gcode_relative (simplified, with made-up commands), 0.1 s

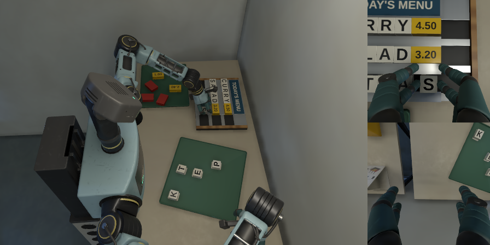R 427 -262 302, 0 0 -100, 0 100 0, 112, tips 19 -66 131, 19 66 131, -19 66 131, -19 -66 131. L 418 434 41, 38 -2 -93, -6 -100 0, 36, tips 19 26 131, 19 -26 131, -19 -24 131, -19 24 131. Base. Camera 225 -491 1162, 5 60 -80, 100 -8 0

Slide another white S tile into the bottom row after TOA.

T2 G91 G1 X0.0 Y0.0 Z0.0 A0.0 B0.0 C0.0 S44.1
T2 M100 (middle) 0.0 -1.1 0.0
T2 M100 (ring) 0.0 1.0 0.1
